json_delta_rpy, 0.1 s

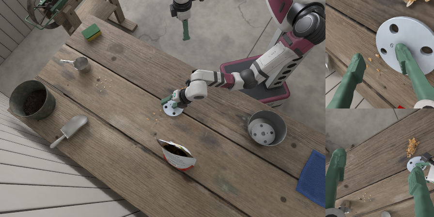R 524 40 1083, 0 0 -100, 0 100 0, 100. L 650 265 840, 60 -17 -78, -75 22 -63, 50. Camera 649 674 1907, 3 -34 -94, -97 20 -11

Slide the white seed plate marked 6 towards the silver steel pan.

{"left": {"position": {"x": -4.6, "y": 13.2, "z": -0.6}, "rotation": {"roll": 0.5, "pitch": 1.4, "yaw": -0.2}, "grip": 0.51}}
